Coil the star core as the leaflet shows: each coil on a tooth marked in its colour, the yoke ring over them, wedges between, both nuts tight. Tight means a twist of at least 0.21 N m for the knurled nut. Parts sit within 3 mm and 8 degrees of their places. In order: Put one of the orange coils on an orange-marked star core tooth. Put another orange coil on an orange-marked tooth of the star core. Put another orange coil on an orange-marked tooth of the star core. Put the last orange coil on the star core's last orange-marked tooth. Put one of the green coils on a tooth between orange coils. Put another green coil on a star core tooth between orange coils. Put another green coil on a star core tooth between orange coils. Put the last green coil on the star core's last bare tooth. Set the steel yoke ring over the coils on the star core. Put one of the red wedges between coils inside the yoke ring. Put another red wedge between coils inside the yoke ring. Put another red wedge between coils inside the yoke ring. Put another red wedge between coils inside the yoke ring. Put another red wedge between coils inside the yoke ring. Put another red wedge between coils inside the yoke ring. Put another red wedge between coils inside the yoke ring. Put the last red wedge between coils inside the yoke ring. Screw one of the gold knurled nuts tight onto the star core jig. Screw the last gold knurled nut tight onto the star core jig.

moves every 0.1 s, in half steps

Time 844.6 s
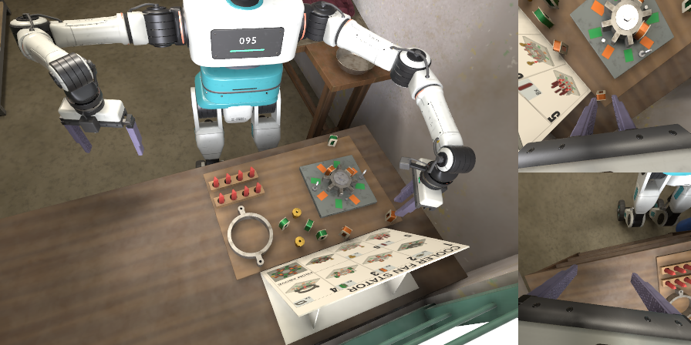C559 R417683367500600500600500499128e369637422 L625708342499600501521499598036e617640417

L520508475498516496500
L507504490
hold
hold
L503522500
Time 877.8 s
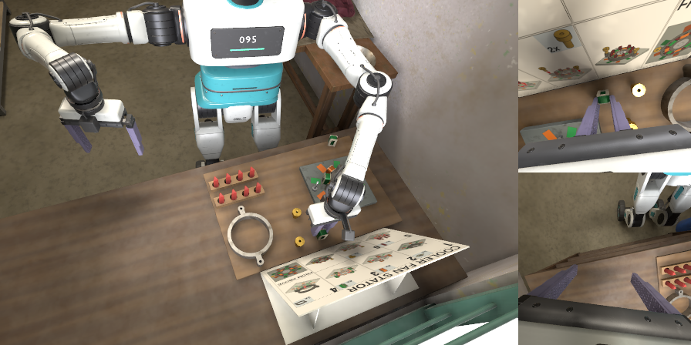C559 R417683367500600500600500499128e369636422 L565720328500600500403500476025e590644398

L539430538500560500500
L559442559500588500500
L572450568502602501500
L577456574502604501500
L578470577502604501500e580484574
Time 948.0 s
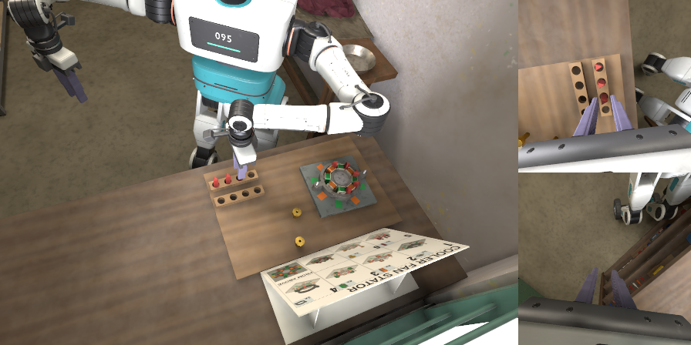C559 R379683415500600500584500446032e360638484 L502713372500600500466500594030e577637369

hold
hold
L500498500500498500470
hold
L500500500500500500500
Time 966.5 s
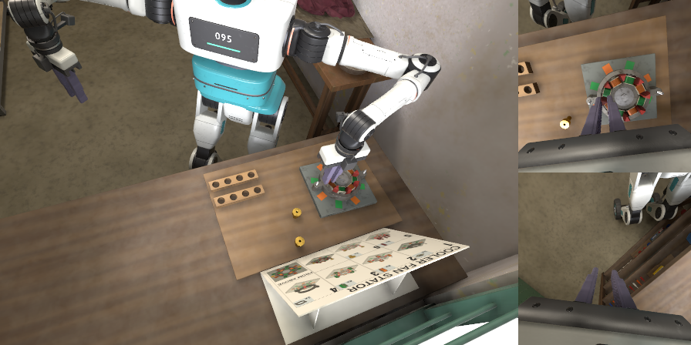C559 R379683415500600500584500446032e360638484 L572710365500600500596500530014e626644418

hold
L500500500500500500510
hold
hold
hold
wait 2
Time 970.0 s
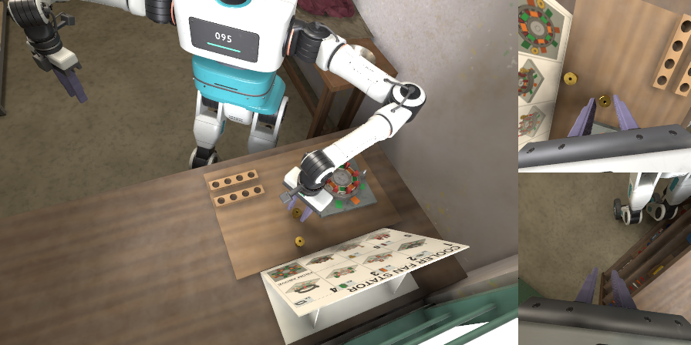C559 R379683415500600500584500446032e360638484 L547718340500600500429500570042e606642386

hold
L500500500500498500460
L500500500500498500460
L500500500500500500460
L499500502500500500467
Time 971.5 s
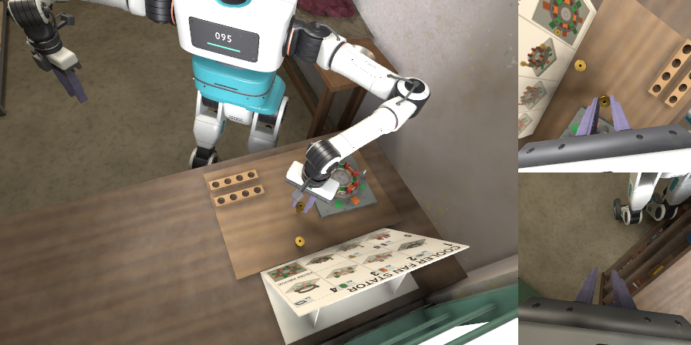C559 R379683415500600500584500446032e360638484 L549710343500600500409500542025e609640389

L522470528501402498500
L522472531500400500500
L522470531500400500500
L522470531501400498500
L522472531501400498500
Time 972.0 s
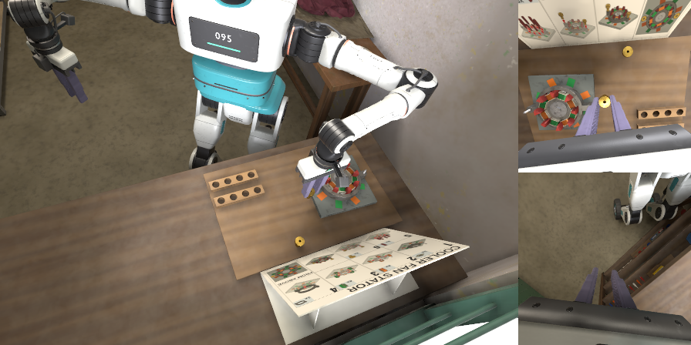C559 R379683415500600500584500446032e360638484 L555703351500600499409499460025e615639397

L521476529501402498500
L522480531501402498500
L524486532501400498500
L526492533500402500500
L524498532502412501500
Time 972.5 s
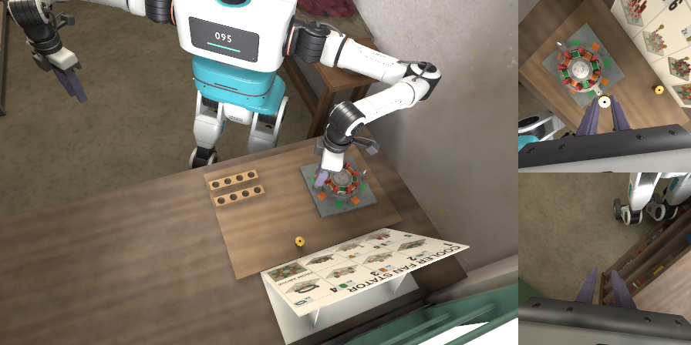C559 R379683415500600500584500446032e360638484 L562698360500600499488499401025e621641406

L513500519502446501500
L504500505501480498500
L500500500
hold
L500502500
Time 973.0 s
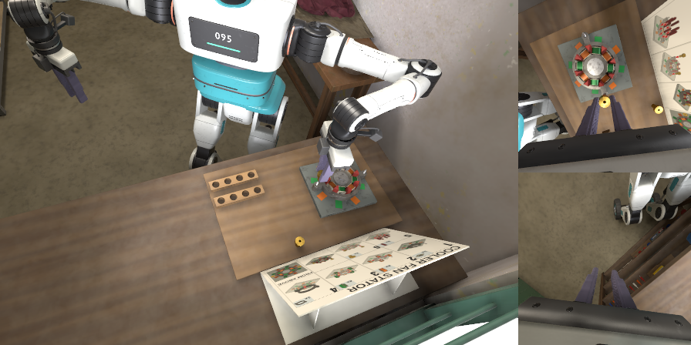C559 R379683415500600500584500446032e360638484 L564698363500600500513500401025e622641408

L500512500
L500520500
L500520500
L500516500
hold
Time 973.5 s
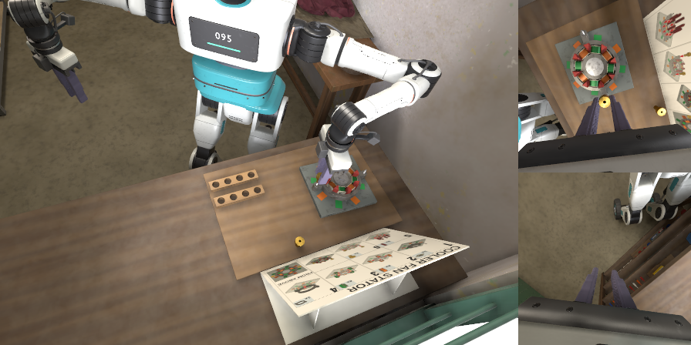C559 R379683415500600500584500446032e360638484 L564701363500600500513500401025e622642409

L500508500
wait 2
L500498500
L500488500
hold
L500494500
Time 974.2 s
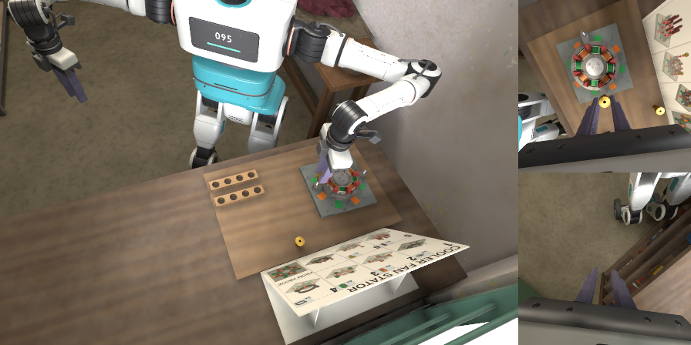C559 R379683415500600500584500446032e360638484 L564700363500600500513500401025e622641409

L500498500
hold
hold
L500504500
L498510499
L500512500
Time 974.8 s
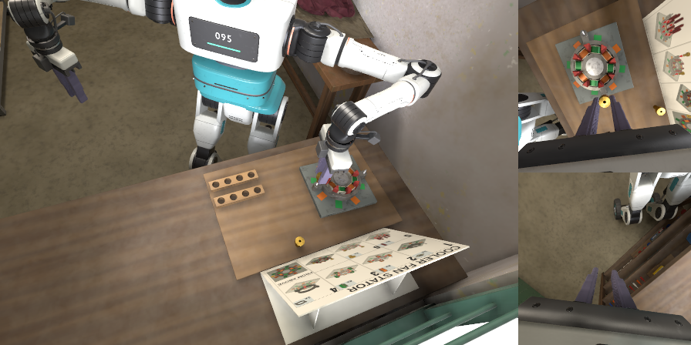C559 R379683415500600500584500446032e360638484 L564701363500600500513500401025e622642408

L500512500
hold
hold
hold
L500498500
L500488500
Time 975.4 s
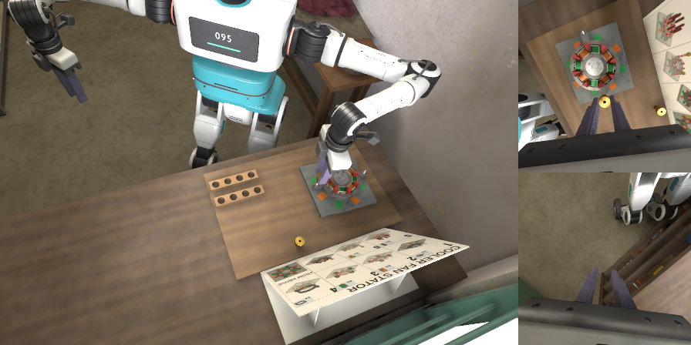C559 R379683415500600500584500446032e360638484 L564701363500600500512500401025e622642409

L500486500
hold
hold
hold
L500506500
L502510501
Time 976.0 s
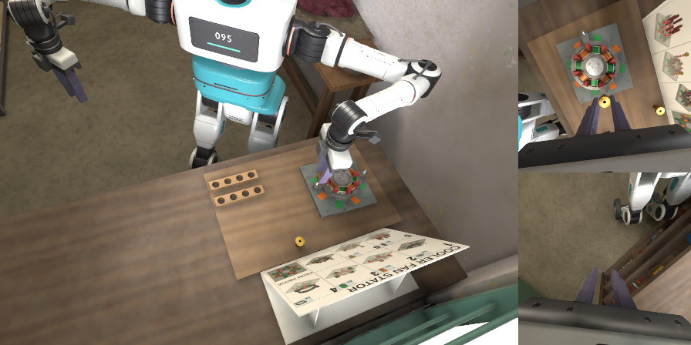C559 R379683415500600500584500446032e360638484 L564700363500600500513500401025e622641408

L502512501
L500512500
L500508500
hold
hold
L501498498
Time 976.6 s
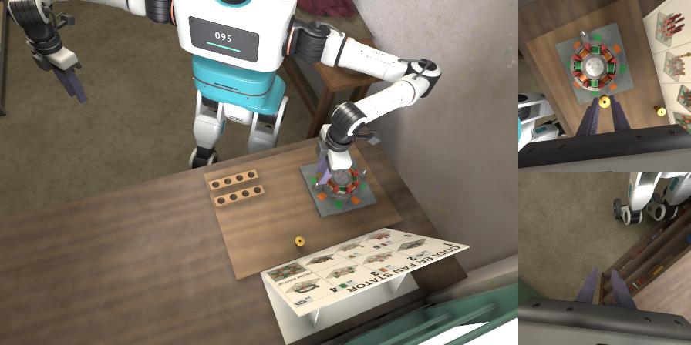C559 R379683415500600500584500446032e360638484 L564701363500600500512500401025e623642409

L501488498
L500486500
hold
hold
hold
L497506500
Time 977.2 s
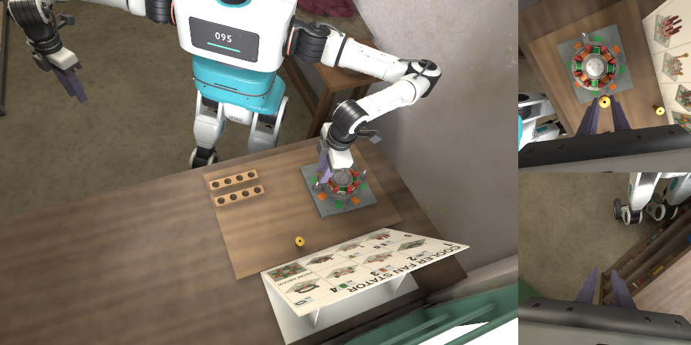C559 R379683415500600500584500446032e360638484 L564699363500600500513500401025e623642409

L496510499
L497512498
L498512499
hold
hold
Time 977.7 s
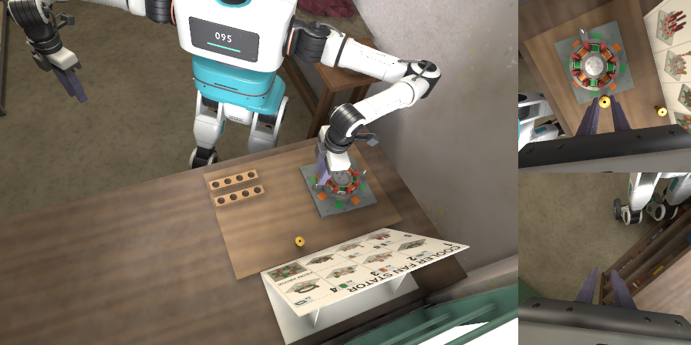C559 R379683415500600500584500446032e360638484 L563702362500600500512500401025e622642408

L500500500
hold
L500502500
L500510500
L500516500
L500512500
L500504500500508503500
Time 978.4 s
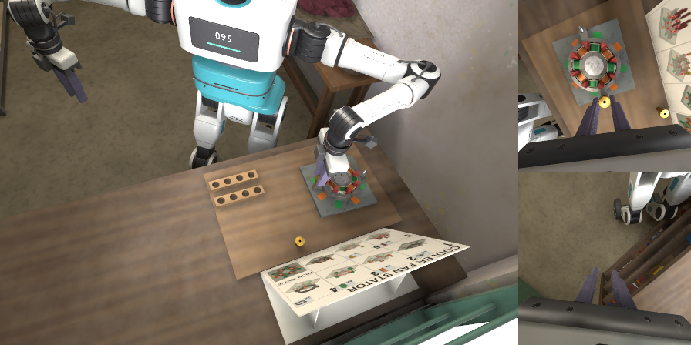C559 R379683415500600500584500446032e360638484 L563705363500600500512500401025e622642409

L500500500500548503500
L498500499500590500500
L500500497500608500500
L500500497499612502500
L500500497500612503500
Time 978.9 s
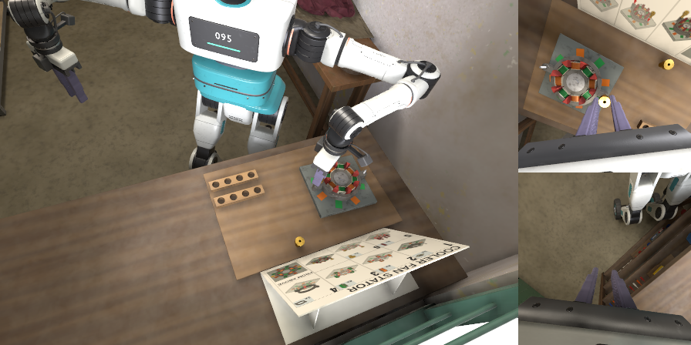C559 R379683415500600500584500446032e360638484 L563705363500600500439500421025e622642409

L500500497500612503500
L500500497499614502500
L500500497499614502500
L498500496499612502500
L498500496499612502500
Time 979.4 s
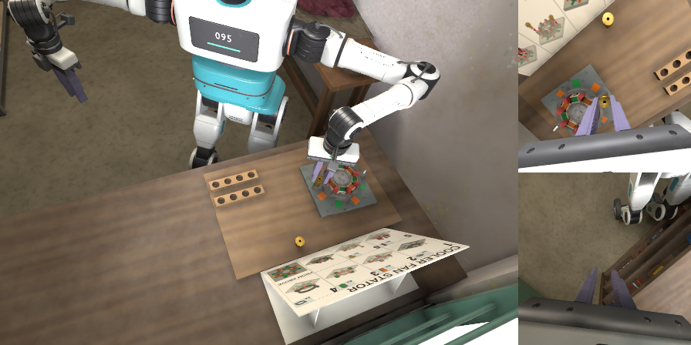C559 R379683415500600500584500446032e360638484 L564705363501600500401501515025e622643408

L498500496500612503500
L497500498500612503500
Re502500501 L497500498500612503500e500492503
L497500498500614503500
L497500498500614503500
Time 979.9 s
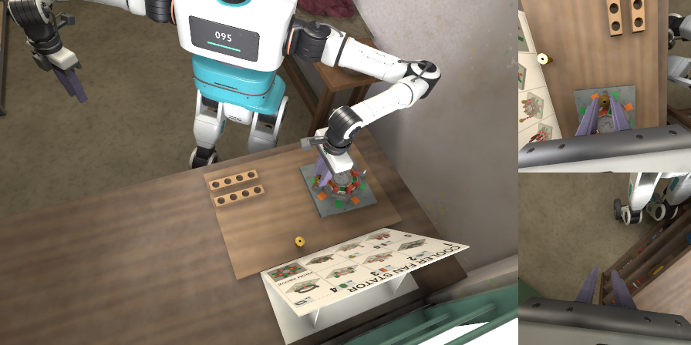C559 R379683415500600500584500446032e360638484 L564705363502600499466501594025e622642408

L497500498502612504500
L497500498502612504500
L496500499500612503500
L496500499502612501500
L496500499502614501500
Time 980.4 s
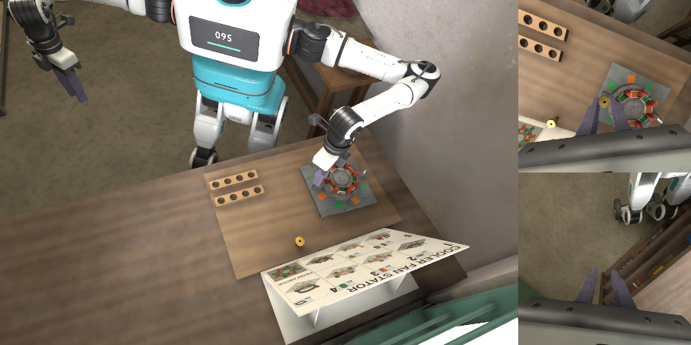C559 R379683415500600500584500446032e360638484 L564705363501600499573500568025e623642409

L497500500500614503500
L497500500502612501500
L497500500502612501500
L497500500502612501500
L497500500502612501500
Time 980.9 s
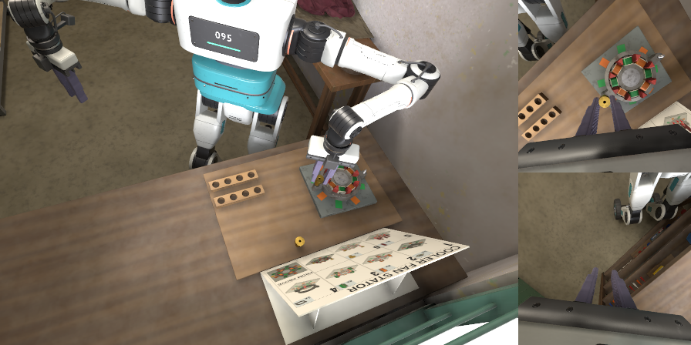C559 R379683415500600500584500446032e360638484 L564705363501600499595499469025e623643409

L497500500502606501500
L498500499502566501500
L500500500502524501500
hold
hold
L498500499502498501511
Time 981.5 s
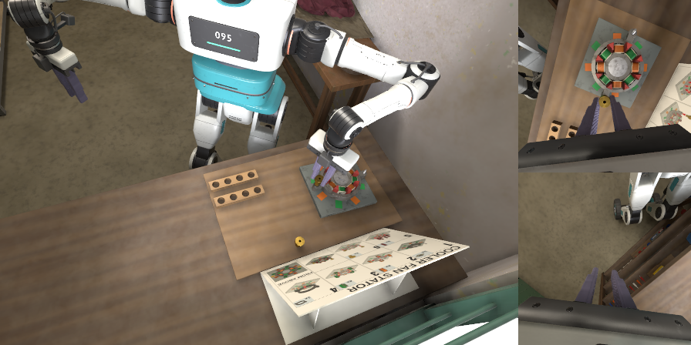C559 R379683415500600500584500446032e360638484 L564705363501600500575499434025e622643409

hold
hold
hold
L502500501500492500500
L502500501500454500500
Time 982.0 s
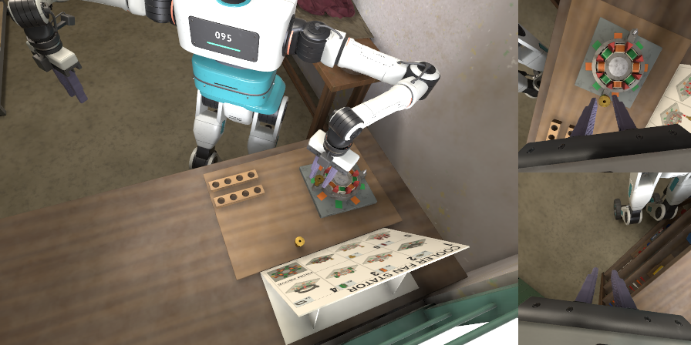C559 R379683415500600500584500446032e360638484 L563705362500600500577500436036e622643408

L500500500500412500500
L498500499500392500500
L500500500500388500500
L500500500500388500500
L500500500501390498500
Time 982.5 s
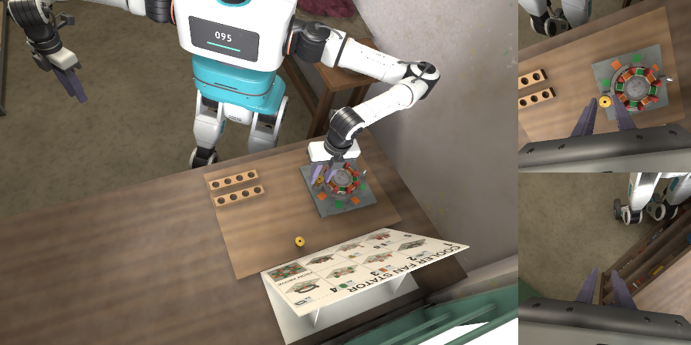C559 R379683415500600500584500446032e360638484 L563705362500600500599500516036e623643409

L500500500501390498500
L499500502498388499500
L499500502498388499500
L500500500500390500500
L501500498500390500500
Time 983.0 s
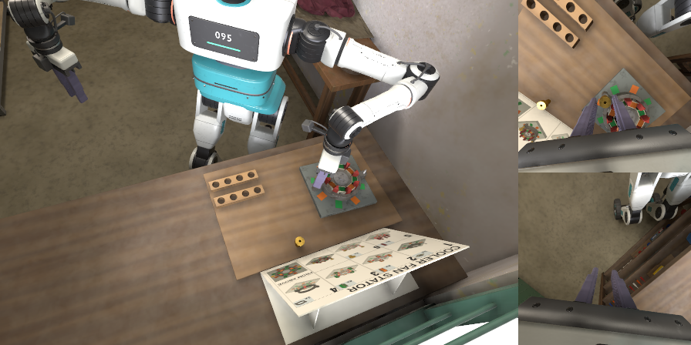C559 R379683415500600500584500446032e360638484 L563705362500600500525500597036e622644409

L500500500500388500500
L500500500500388500500
L500500500500388500500
L500500500501388498500
Re502500501 L500500500501390498500e500494500
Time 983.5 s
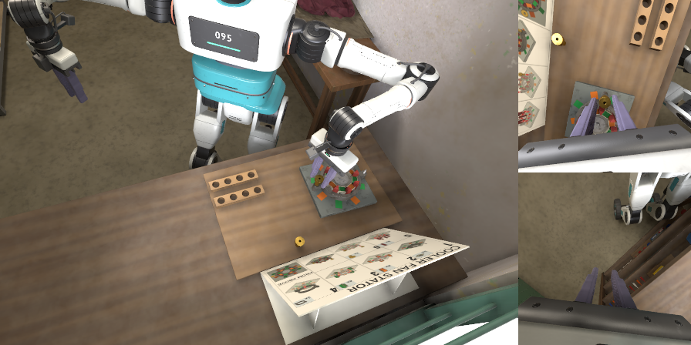C559 R379683415500600500584500446032e360638484 L563705362500600500428500569036e622644408

L500500500498390499500
L500500500498388499500
L499500502500388500500
L500500500500388500500
L502500501501390498500
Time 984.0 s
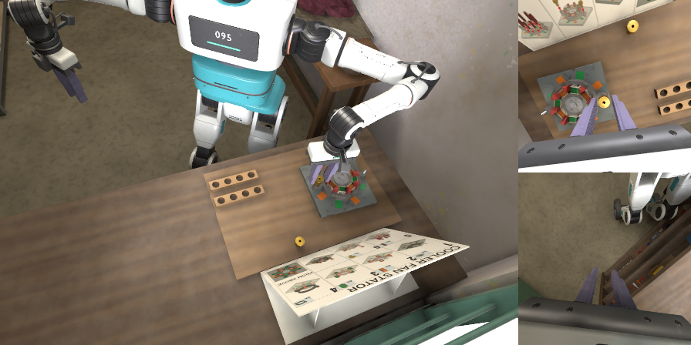C559 R379683415500600500584500446032e360638484 L563705362500600500402500481036e622643409

L500500500501390498500
L498500499500388500500
L500500500498388499500
L500500500501390498500
L500500500501396498464
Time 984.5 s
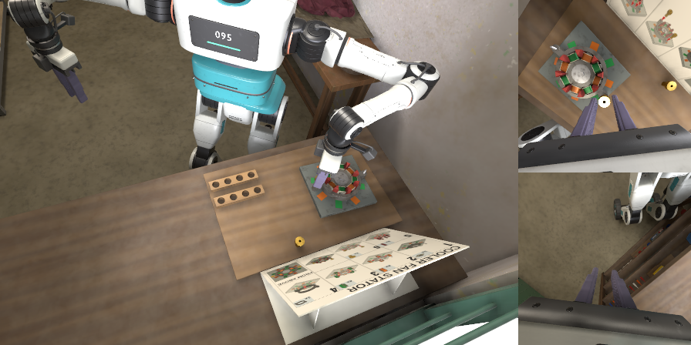C559 R379683415500600500584500446032e360637484 L563705363500600500468500405036e622644408

L500500500500436500500
L500500500500478500500
hold
hold
hold
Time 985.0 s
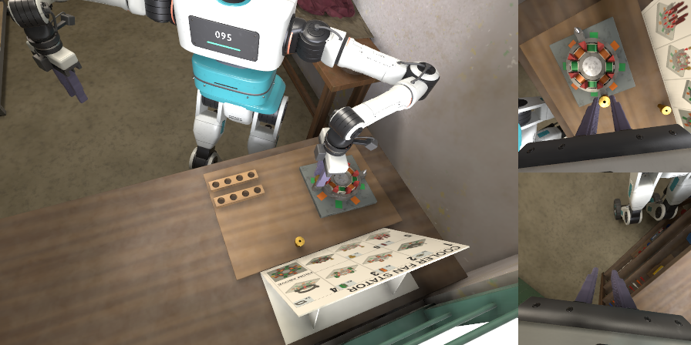C559 R379683415500600500584500446032e360637484 L563705363500600500507500400025e622644409

L500500500500508500500
L500500500500548500500
L500500500500590500500
L501500498499608502500
L500500497499610502500
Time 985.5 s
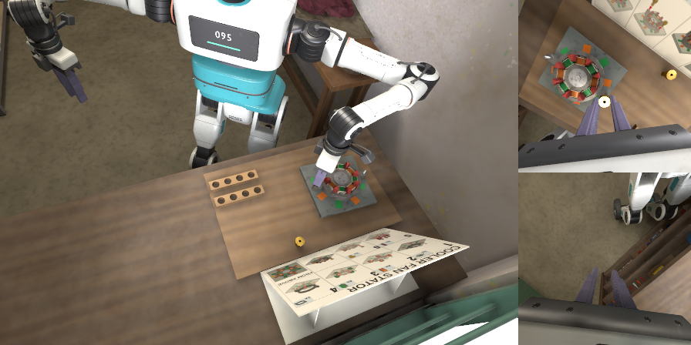C559 R379683415500600500584500446032e360637484 L563705363500600500444500417025e622644409

Re502500501 L500500497500612500500e500494500
L500500497499612502500
L500500497500612503500
L500500497500612503500
L500500497499610502500
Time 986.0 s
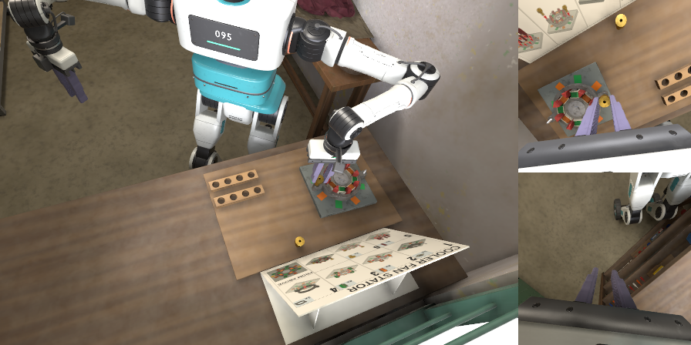C559 R379683415500600500584500446032e360637484 L564705363500600501400500498025e622643408

L498500496499610502500
L498500496500612503500
L497500498500612503500
L497500498500612503500
L497500498500612503500
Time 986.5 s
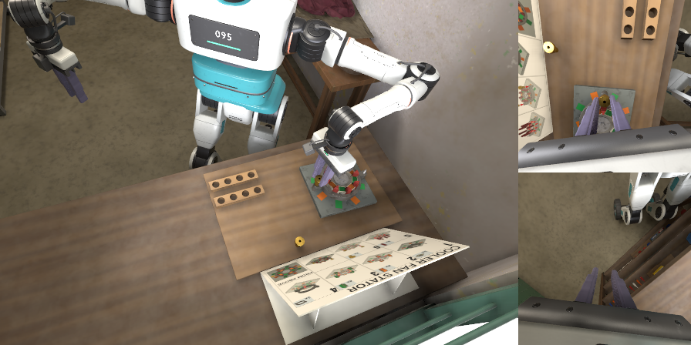C559 R379683415500600500584500446032e360637484 L564705363501600500459501591025e622644408

L497500498500612503500
L497500498502612504500
L496500499502612504500
L496500499500612503500
L496500499500612503500
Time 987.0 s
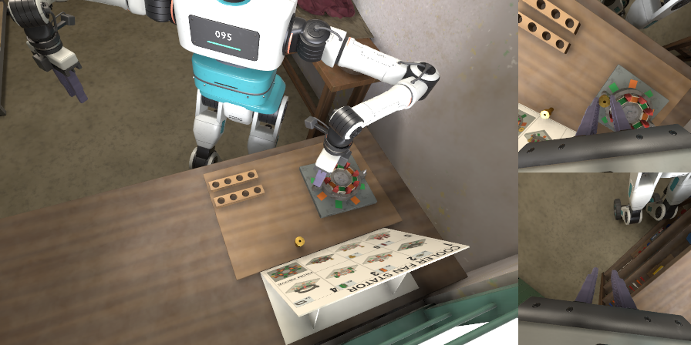C559 R379683415500600500584500446032e360637484 L564705362501600499559500580025e623644409

L496500499502612501500
L497500500502612501500
L497500500502612501500
L497500500502610501500
L497500500502612501500
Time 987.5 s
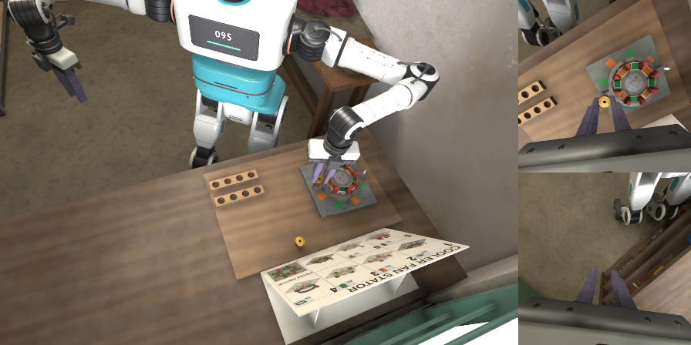C559 R379683415500600500584500446032e360637484 L564705362500600499600500499025e622644409

L497500500502612501500
L497500500502604501500
L499500502502564501500
L500500500502522501500
hold
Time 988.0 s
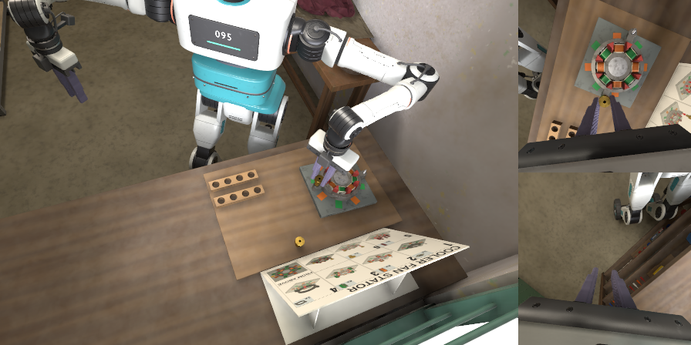C559 R379683415500600500584500446032e360637484 L563705362500600500575499433025e622644409

hold
L500500500502500501511
hold
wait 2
L500500500500492500500
L500500500500454500500
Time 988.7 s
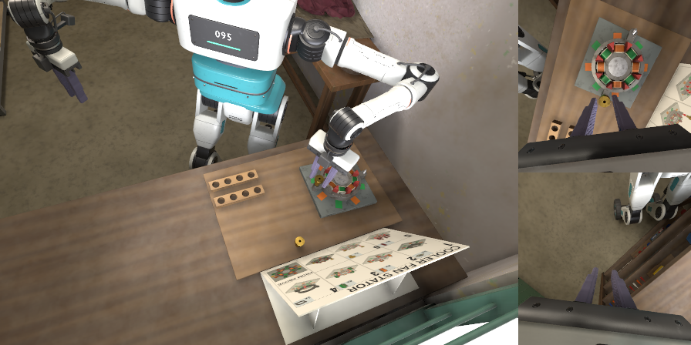C559 R379683415500600500584500446032e360637484 L563705362500600500576500435036e622644409

L499500502500412500500
L500500500500392500500
L500500500500388500500
L500500500500388500500
L500500500501388498500
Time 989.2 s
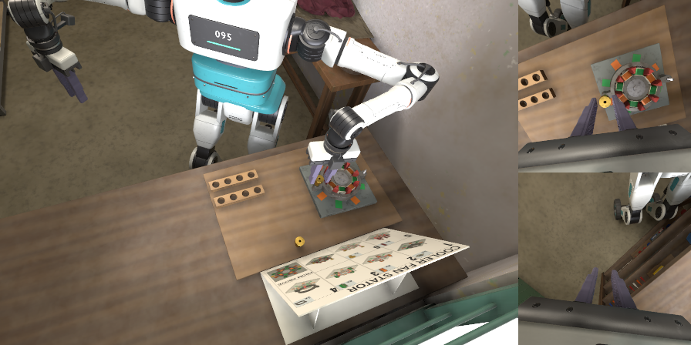C559 R379683415500600500584500446032e360637484 L563705363500600500597500525036e623644409

L500500500501390498500
L500500500500390500500
L500500500498388499500
L500500500500388500500
L500500500500390500500
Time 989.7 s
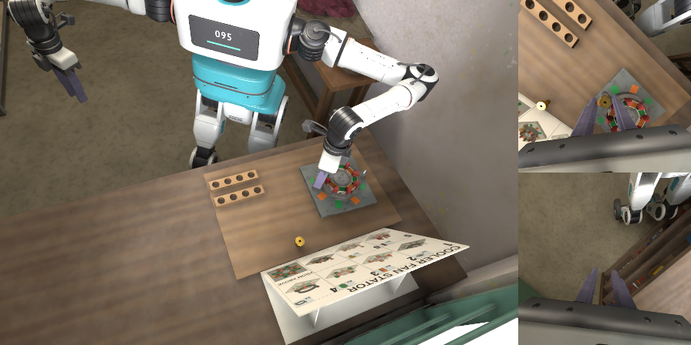C559 R379683415500600500584500446032e360637484 L563705362500600500526500597036e622645409

L500500500501388498500
L500500500501388498500
L500500500498388499500
L500500500498390499500
L500500500500390500500
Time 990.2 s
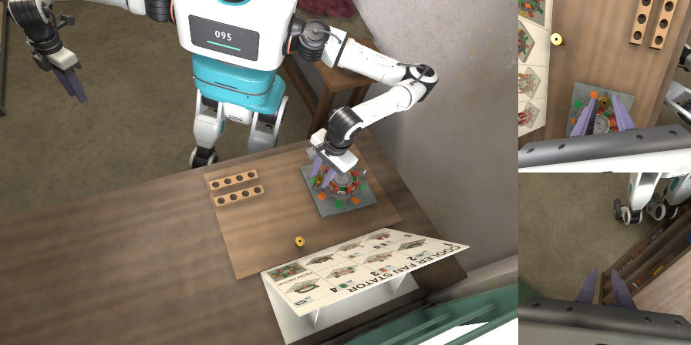C559 R379683415500600500584500446032e360637484 L563705363500600500436500577036e622645408

L500500500500388500500
L500500500500388500500e501494498
L500500500500390500500
L500500500500388497500
L500500500501388498500
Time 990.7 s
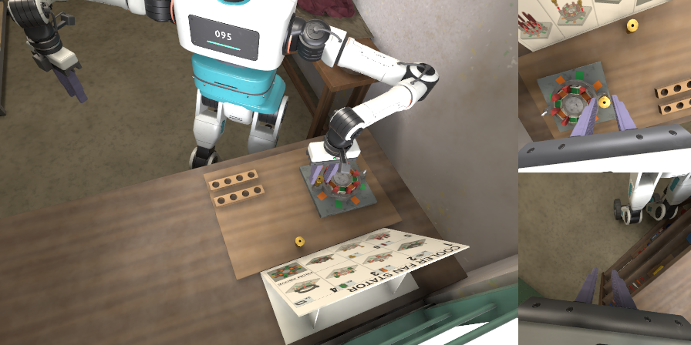C559 R379683415500600500584500446032e360637484 L563705363500600500404500472036e622645408

L500500500500390500500
L500500500498390499500
L500500500500388497500
L500500500501388498500
L500500500500396500464
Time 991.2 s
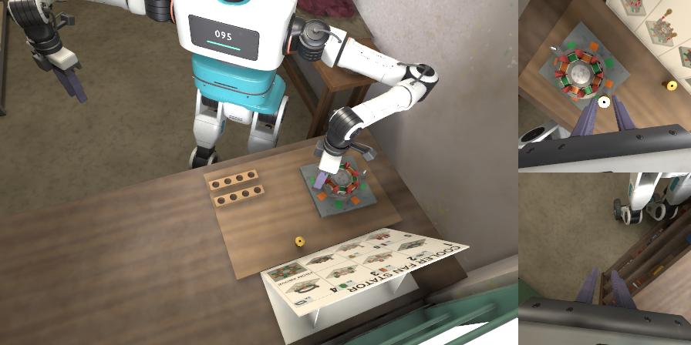C559 R379683415500600500584500446032e360637485 L563705362500600500477500403036e622645408

L500500500500436500500
L500500500500478500500
hold
hold
hold
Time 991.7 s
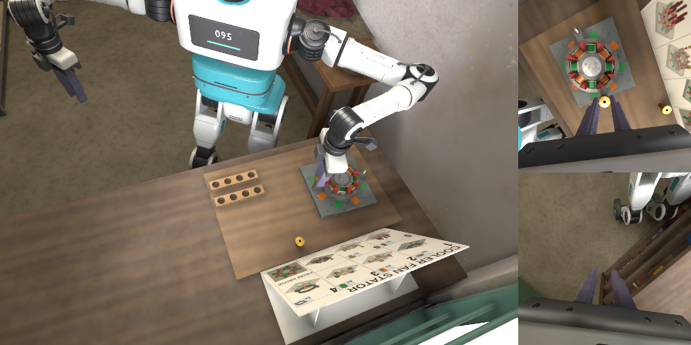C559 R379683415500600500584500446032e360637485 L563705363500600500506500400025e622645409

L500500500500508500500
L500500500500548500500
L500500500500590500500
L500500500500608500500
L500500497500610503500
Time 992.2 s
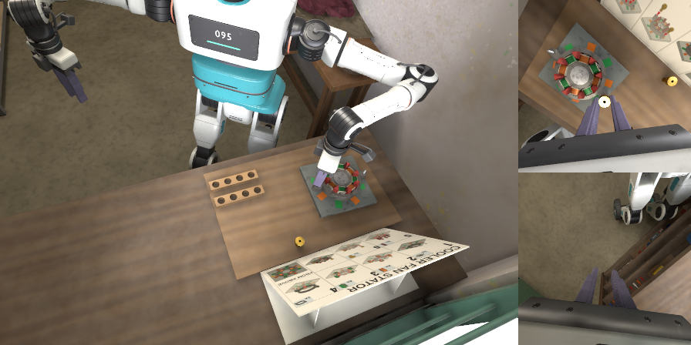C559 R379683415500600500584500446032e360637485 L563705363500600500461500408025e622645408

L500500497500610503500
L500500497499612502500
L500500497499612502500e503494500
L500500497499612502500
L500500497499612502500
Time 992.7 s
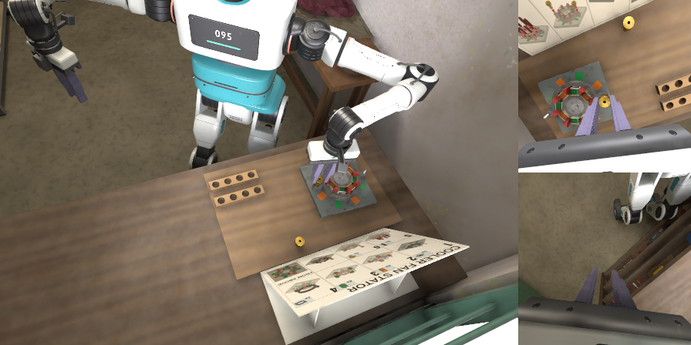C559 R379683415500600500584500446032e360637485 L564705363501600500400501499025e622645408

L498500496500610503500
L498500496500610503500
L497500498500612503500
L497500498500612503500
L497500498500612503500
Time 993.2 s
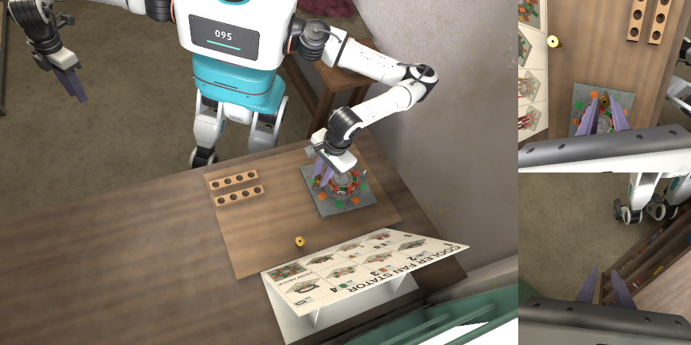C559 R379683415500600500584500446032e360637485 L564705363502600500450501587025e622645408

L497500498502612504500
L497500498502612504500
L497500498500612503500
L496500499500612503500
L496500499500610503500
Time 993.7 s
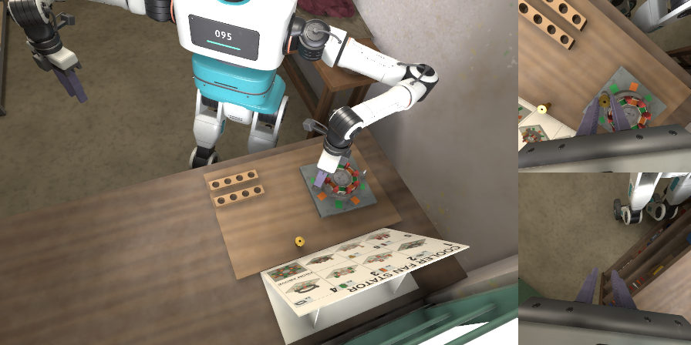C559 R379683415500600500584500446032e360637485 L564705363501600499542500591025e622645409

L496500499500610503500
L497500500502612501500
L497500500502612501500
Re502500501 L497500500502612501500e500494500
L497500500502612501500
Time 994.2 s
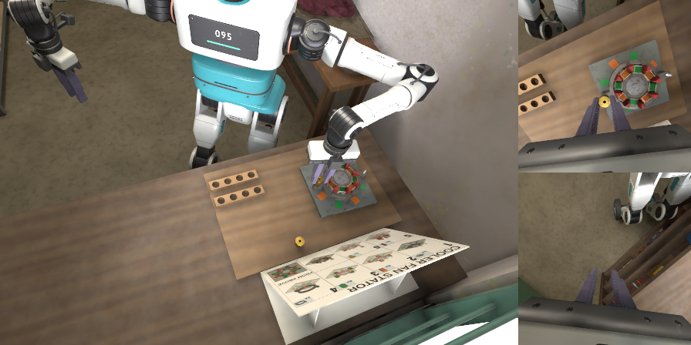C559 R379683415500600500584500446032e360637485 L564705362500600499600500498025e623645409

L497500500502612501500
L497500500502604501500
L499500502502564501500
L500500500502522501500
L500500500502504501500
